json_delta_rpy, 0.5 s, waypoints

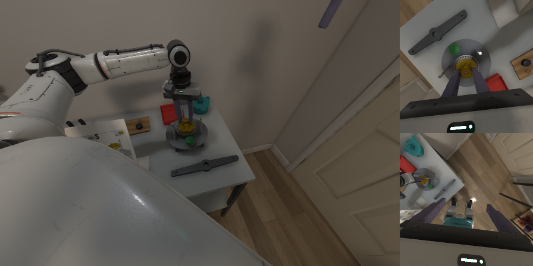R 439 -31 1335, 0 0 -100, 0 -100 0, 128. L 451 342 972, 0 0 -100, -46 89 0, 37. Base. Head 35 48. Camera 135 45 1364, 55 38 -74, 57 -82 0

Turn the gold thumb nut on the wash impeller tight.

{"right": {"position": {"x": -0.1, "y": -0.1, "z": 0.1}}, "left": {"position": {"x": 0.2, "y": 0.1, "z": 0.8}, "rotation": {"roll": -0.1, "pitch": 0.0, "yaw": 68.4}}, "head": {"pan": -0.1, "tilt": 0.0}}
